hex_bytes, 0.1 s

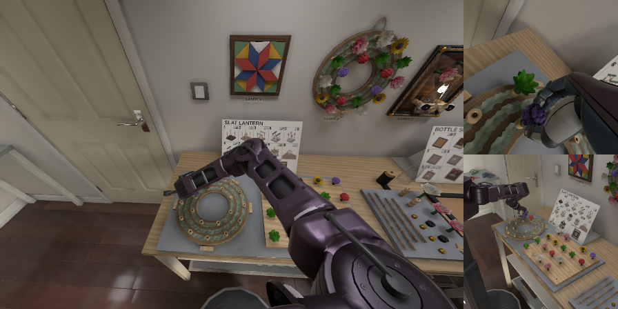R -171 624 402, -1 100 0, -2 0 100, 29, tips 13 19 104, 21 61 105, 4 60 104, -8 36 47, -18 35 43. Base. Head -26 44. Camera 709, 0 69 72, 100 0 0

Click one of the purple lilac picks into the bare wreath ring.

80680D7F98077FC801D43800800800800800800800800800800800800800800800800800800800800
